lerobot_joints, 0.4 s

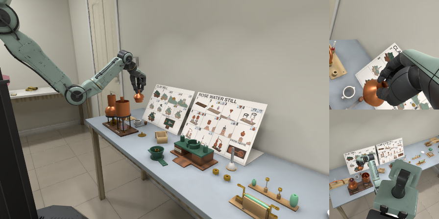R joints -40 29 99 19 -90 -23, 517 475 261, 4 9 -100, 35 93 10, 11, tips 19 41 148, 31 71 150, 8 72 150, -13 52 68. Torso joints 674. Base. Camera 809 -779 486, -9 96 -27, 100 9 -1
{"j1.pos": -39.7, "j2.pos": 29.5, "j3.pos": 99.4, "j4.pos": 19.2, "j5.pos": -90.2, "j6.pos": -22.9, "grip.pos": 10, "thumb_x.pos": 19.5, "thumb_y.pos": 41.1, "thumb_z.pos": 148.1, "index_x.pos": 30.9, "index_y.pos": 71.0, "index_z.pos": 150.2, "middle_x.pos": 8.2, "middle_y.pos": 72.3, "middle_z.pos": 149.5, "ring_x.pos": -13.4, "ring_y.pos": 51.8, "ring_z.pos": 67.9, "t1.pos": 674.4, "forward.pos": 0.0, "left.pos": 0.0, "turn_left.pos": 0.0}

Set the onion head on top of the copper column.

{"j1.pos": -46.5, "j2.pos": 32.3, "j3.pos": 110.2, "j4.pos": 12.3, "j5.pos": -101.4, "j6.pos": -11.7, "grip.pos": 0, "thumb_x.pos": 21.4, "thumb_y.pos": 56.7, "thumb_z.pos": 143.3, "index_x.pos": 29.3, "index_y.pos": 62.9, "index_z.pos": 147.6, "middle_x.pos": 8.0, "middle_y.pos": 65.1, "middle_z.pos": 146.3, "ring_x.pos": -13.4, "ring_y.pos": 51.9, "ring_z.pos": 67.9, "t1.pos": 674.4, "forward.pos": -0.2, "left.pos": 0.0, "turn_left.pos": 0.0}
